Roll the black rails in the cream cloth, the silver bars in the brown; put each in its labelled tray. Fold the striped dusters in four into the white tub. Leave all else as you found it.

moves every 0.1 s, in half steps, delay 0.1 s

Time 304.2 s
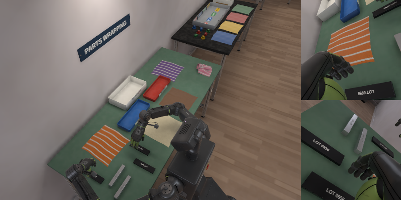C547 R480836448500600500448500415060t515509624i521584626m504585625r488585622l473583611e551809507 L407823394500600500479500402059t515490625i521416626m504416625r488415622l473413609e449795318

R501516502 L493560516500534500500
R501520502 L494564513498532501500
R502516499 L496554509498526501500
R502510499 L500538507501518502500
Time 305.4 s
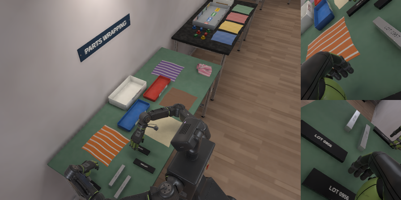C547 R479841448500600500448500415060t515509624i521584626m504585625r488585622l473583611e552811506 L404841398500600500450500413059t515490625i521416626m504416625r488415622l473413609e447802332

hold
hold
R505500501 L499498482500502500500e499492494
R508500502 L492498463500506500500
R508504502 L489498451500508500500
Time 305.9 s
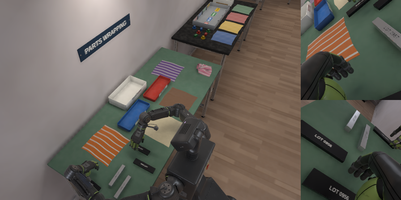C547 R480841448500600500448500415060t515509624i521584626m504585625r488585622l473583611e552811506 L404841396500600500450500414059t515490625i521416626m504416625r488415622l473413609e447801331

R510508501 L490502450500508500500
R510512501 L495508461500508500500
R508516502 L497514476500506500500
R507516503 L500520488
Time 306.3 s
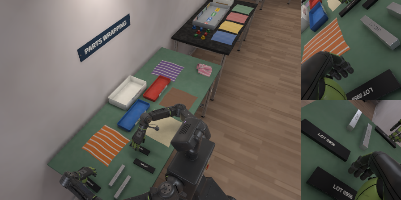C547 R481843448500600500448500415060t515509624i521584626m504585625r488585622l473583611e554812507 L402842386500600500445500417059t515490625i521416626m504416625r488415622l473413609e447800328

R504516502 L502524496498502501500
L504514500
L503502501
L502498499500500500500
